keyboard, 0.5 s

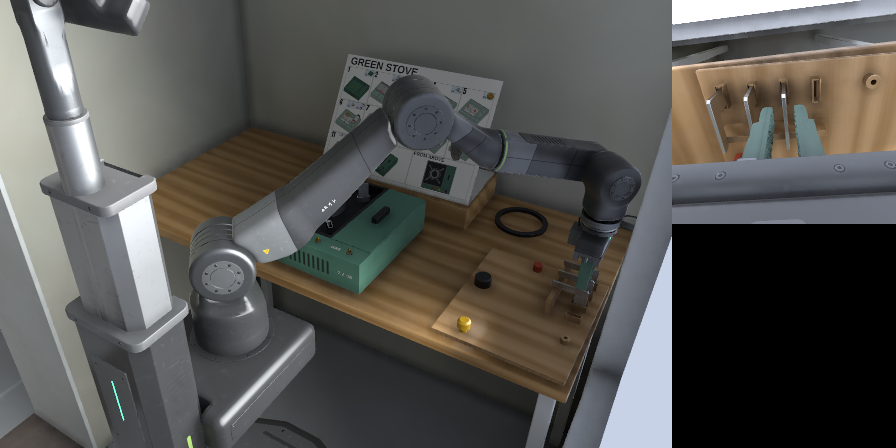R 478 745 933, 0 100 0, -55 0 -83, 20. Base. Camera 829, -1 55 84, 100 1 0

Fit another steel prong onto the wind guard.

> f34
